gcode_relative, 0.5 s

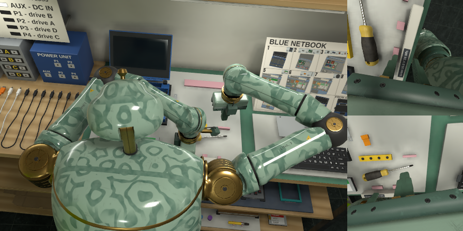R 413 -272 971, 6 1 -100, 17 -99 0, 0. L 284 -149 904, 0 -1 -100, -100 1 0, 36. Base. Camera -251 -117 1842, 60 2 -80, 8 -100 3

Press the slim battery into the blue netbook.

T2 G91 G1 X0.9 Y4.4 Z-14.8
